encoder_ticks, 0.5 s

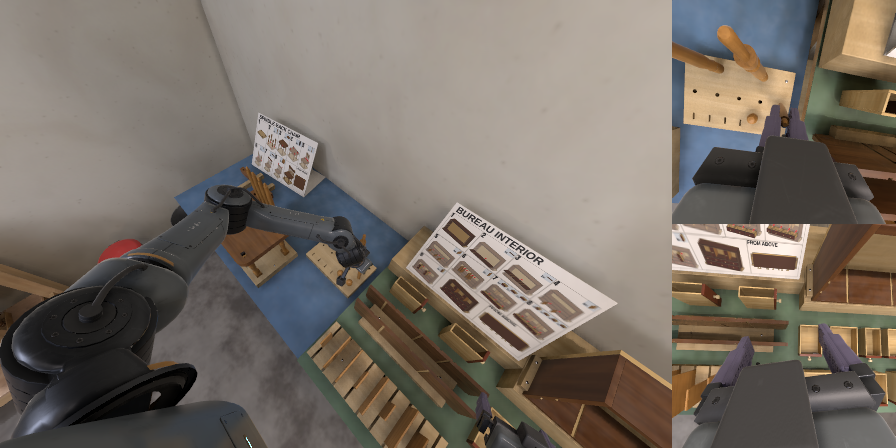R joints -18 1 3 140 -14 -86 -2, 410 -248 386, 60 -3 -80, 19 -97 18, 94. L joints 52 44 -85 90 -45 -38 117, 523 237 187, 38 0 -93, 0 -100 0, 14. Torso joints 576. Base. Head 46 57. Camera 209 50 996, 38 39 -84, 72 -69 0
1843,2058,2078,3646,1892,1074,2025,94,2645,2549,1083,3067,1534,1614,3385,14,576,0,0,2048,2572,2696

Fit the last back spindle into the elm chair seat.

1843,2059,2078,3645,1892,1075,2026,94,2705,2623,1141,3229,1350,1608,3527,0,577,0,0,2048,2573,2696
